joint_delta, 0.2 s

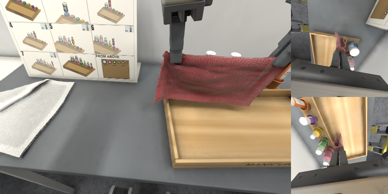R joints 119 57 -85 109 -60 105 -34, 364 -222 173, 0 13 -99, -100 -5 0, 5. L joints 134 14 -103 95 -46 80 -13, 355 -27 174, 1 -13 -99, 100 5 0, 5. Torso joints 228. Base. Head 6 47. Camera 119 8 301, 68 7 -73, 10 -99 0

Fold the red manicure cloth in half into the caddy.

R501500501501501500501499 L501501500501500500501499 B499500500 E499500
